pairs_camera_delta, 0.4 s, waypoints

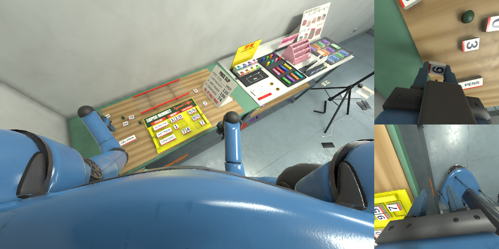R 226 68 836, 0 44 90, 49 78 -39, 47. L -531 36 859, 0 44 90, 100 -2 2, 39. Base. Camera 1667, 0 -44 -90

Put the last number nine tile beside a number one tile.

R: position x=+0 y=+0 z=+0 | L: position x=+98 y=-14 z=-4 rotation rx=+0.0 ry=-10.6 rz=-21.5 grip=-9 | base forward=+0 left=+0 turn_left=+0.0
